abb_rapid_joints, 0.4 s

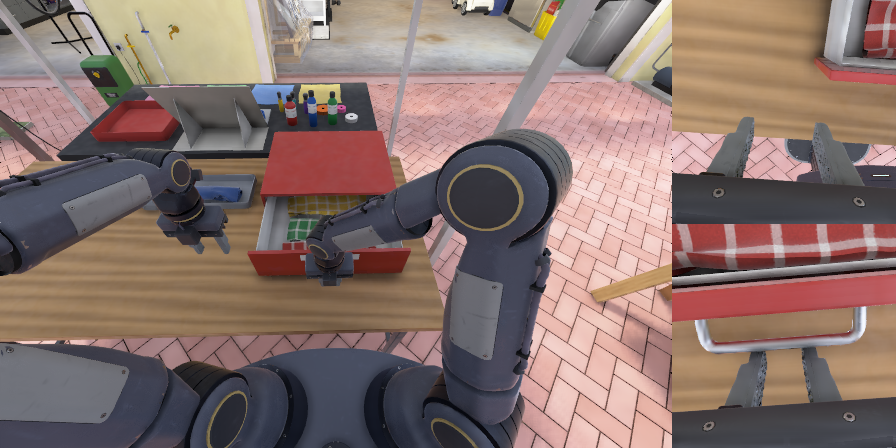R joints -41 40 -2 115 -26 39 60, 342 16 70, 5 0 -100, 3 -100 0, 30. L joints -13 2 -15 111 -21 68 7, 358 284 211, 0 0 -100, 1 -100 0, 51. Torso joints 465. Base. Head 0 52. Camera 46 1 693, 62 0 -78, 0 -100 0
T_ROB_R: MoveAbsJ [-41.0,39.7,-1.8,114.8,-26.4,39.3,59.9], vmax, fine, tool0;
T_ROB_R: g_MoveTo 30.0;
T_ROB_L: MoveAbsJ [-13.4,2.1,-15.4,111.2,-21.3,67.7,6.8], vmax, fine, tool0;
T_ROB_L: g_MoveTo 50.5;
Set_torso [465.3];
Set_base [0.0,0.0,0.0];
Set_head [-0.1,51.6];

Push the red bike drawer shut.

T_ROB_R: MoveAbsJ [-37.4,42.5,-2.1,107.9,-26.4,41.4,55.6], vmax, fine, tool0;
T_ROB_R: g_MoveTo 29.9;
T_ROB_L: MoveAbsJ [-13.4,2.2,-15.4,111.2,-21.2,67.7,6.8], vmax, fine, tool0;
Set_base [-0.1,0.0,0.0];
